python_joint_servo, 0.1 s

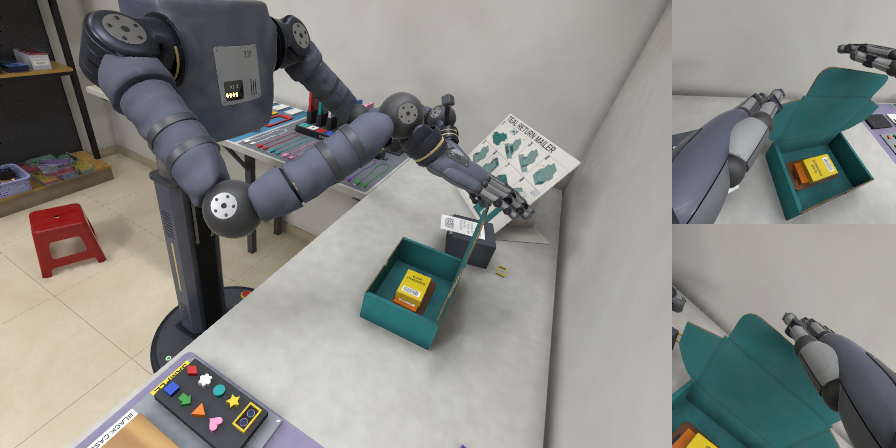R joints 55 7 -44 89 18 -78 34, 659 16 1093, 24 11 -97, 94 24 26, 29, tips 56 104 74, 27 143 97, 4 153 102, -17 144 98, -40 123 85. L joints 28 41 -17 96 83 -60 34, 579 189 1051, -9 -82 -56, -99 5 9, 29, tips 55 -104 74, 27 -143 97, 5 -154 102, -17 -145 97, -40 -123 85. Torso joints 778. Base. Camera 709 -592 1414, -38 74 -56, 85 52 12
right.servo_j([0.959, 0.129, -0.762, 1.557, 0.317, -1.365, 0.598])
right.gripper.move(0.029)
right.move_thumb(0.056, 0.104, 0.074)
right.move_index(0.027, 0.143, 0.097)
right.move_middle(0.004, 0.153, 0.102)
right.move_ring(-0.017, 0.144, 0.098)
right.move_little(-0.040, 0.123, 0.085)
left.servo_j([0.491, 0.723, -0.303, 1.670, 1.441, -1.050, 0.585])
left.gripper.move(0.029)
left.move_thumb(0.055, -0.104, 0.074)
left.move_index(0.027, -0.143, 0.097)
left.move_middle(0.005, -0.154, 0.102)
left.move_ring(-0.017, -0.145, 0.097)
left.move_little(-0.040, -0.123, 0.085)
torso.move(0.778)
base.move(0.000, 0.000, 0.000)

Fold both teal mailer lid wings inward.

right.servo_j([0.957, 0.128, -0.767, 1.553, 0.307, -1.354, 0.606])
right.gripper.move(0.030)
right.move_ring(-0.017, 0.145, 0.097)
right.move_little(-0.040, 0.122, 0.085)
left.servo_j([0.482, 0.678, -0.291, 1.633, 1.439, -1.011, 0.686])
left.move_index(0.027, -0.142, 0.098)
